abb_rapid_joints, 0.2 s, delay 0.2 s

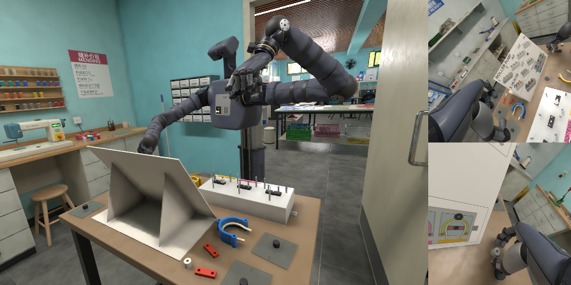R joints 65 20 -84 81 30 -77 84, 630 -79 23, 0 0 -100, 95 -30 0, 27, tips 15 26 124, 24 67 126, 6 68 125, -10 40 66, -22 39 60. L joints 98 93 -62 115 100 -87 11, 403 418 382, 0 -1 -100, -97 24 -1, 29, tips 16 -16 107, 16 -77 108, 6 -44 74, -10 -40 66, -21 -39 59. Torso joints 752. Base. Camera 855 818 415, -61 -76 -25, -77 64 -7
T_ROB_R: MoveAbsJ [64.9,20.3,-83.7,80.8,30.3,-77.4,84.1], vmax, fine, tool0;
T_ROB_R: g_MoveTo 26.5;
T_ROB_R: Set_thumb [14.7,26.2,124.5];
T_ROB_R: Set_index [23.9,67.3,125.7];
T_ROB_R: Set_middle [6.2,68.2,125.3];
T_ROB_R: Set_ring [-9.8,40.1,66.0];
T_ROB_R: Set_little [-21.6,38.8,59.6];
T_ROB_L: MoveAbsJ [98.5,93.5,-61.5,115.0,99.6,-86.7,10.8], vmax, fine, tool0;
T_ROB_L: g_MoveTo 29.0;
T_ROB_L: Set_thumb [16.1,-16.3,106.8];
T_ROB_L: Set_index [16.3,-76.8,107.6];
T_ROB_L: Set_middle [6.2,-43.8,74.0];
T_ROB_L: Set_ring [-10.0,-40.0,66.0];
T_ROB_L: Set_little [-21.5,-39.3,59.1];
Set_torso [752.3];
Set_base [0.0,0.0,0.0];

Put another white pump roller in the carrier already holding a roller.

T_ROB_R: MoveAbsJ [64.1,20.2,-83.9,80.2,29.5,-76.7,84.5], vmax, fine, tool0;
T_ROB_R: g_MoveTo 25.3;
T_ROB_R: Set_thumb [14.7,28.6,124.5];
T_ROB_R: Set_index [23.9,64.8,125.7];
T_ROB_R: Set_middle [6.2,66.2,125.2];
T_ROB_R: Set_ring [-9.9,40.1,65.7];
T_ROB_R: Set_little [-21.3,38.8,59.6];
T_ROB_L: g_MoveTo 29.2;
T_ROB_L: Set_thumb [16.7,-16.5,106.8];
T_ROB_L: Set_index [15.5,-76.8,107.4];
T_ROB_L: Set_middle [6.2,-43.9,73.9];
T_ROB_L: Set_ring [-10.0,-40.6,65.2];
T_ROB_L: Set_little [-21.2,-39.3,58.8];
